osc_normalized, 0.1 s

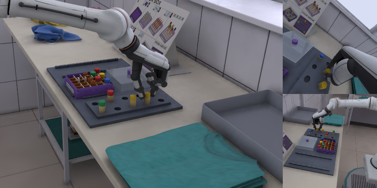R 710 -124 923, 4 1 -100, 100 -1 4, 6, tips 21 45 177, 22 83 179, 9 62 100, -14 57 89, -30 56 81. Base. Camera 138 -1096 1460, 44 79 -43, 88 -47 5

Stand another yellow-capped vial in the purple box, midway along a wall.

[0.001, 0.000, 0.052, 0.000, 0.000, 0.000, 1.00, 0.000, 0.000, 0.000, 0.000, 0.000, 0.000, 0.000, -0.003, -0.008, 0.000, 0.000, -0.006, 0.000, 0.000, 0.000, 0.000, 0.000, 0.000]
